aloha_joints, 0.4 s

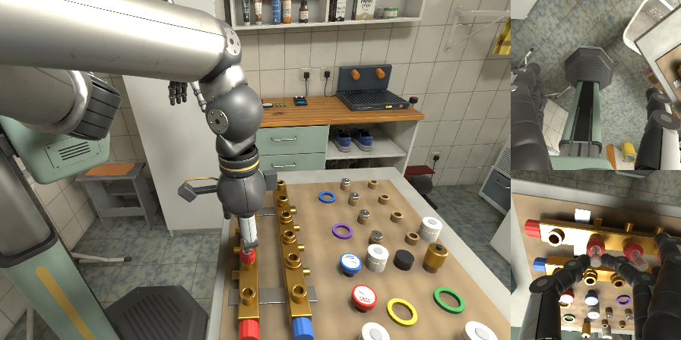R joints 51 136 -57 136 -72 20 44, 184 -531 136, 0 0 -100, 54 84 0, 10, tips 0 -15 144, 23 77 145, 0 13 146, -23 82 144. L joints 136 5 -106 106 -65 41 -77, 408 -47 239, 0 0 -100, 0 -100 0, 126, tips 0 76 145, 23 -74 147, 0 -74 147, -23 -74 147. Torso joints 739. Base. Camera -34 -788 482, 60 61 -52, 70 -72 -4
[2.377, 0.093, -1.844, 1.851, -1.139, 0.717, -1.337, 1.00, 0.000, 0.076, 0.145, 0.023, -0.074, 0.147, 0.000, -0.074, 0.147, -0.023, -0.074, 0.147, 0.884, 2.372, -0.992, 2.376, -1.250, 0.357, 0.773, 0.08, 0.000, -0.015, 0.144, 0.023, 0.077, 0.145, 0.000, 0.013, 0.146, -0.023, 0.082, 0.144, 0.739, 0.000, 0.000, 0.000]

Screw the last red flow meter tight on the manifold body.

[2.377, 0.094, -1.844, 1.853, -1.139, 0.716, -1.336, 1.00, 0.000, 0.076, 0.145, 0.023, -0.074, 0.147, 0.000, -0.074, 0.147, -0.023, -0.074, 0.147, 0.917, 2.366, -0.997, 2.377, -1.277, 0.357, 1.658, 0.00, 0.000, -0.003, 0.139, 0.023, 0.078, 0.146, 0.000, -0.007, 0.136, -0.023, 0.078, 0.145, 0.739, 0.000, 0.000, 0.000]
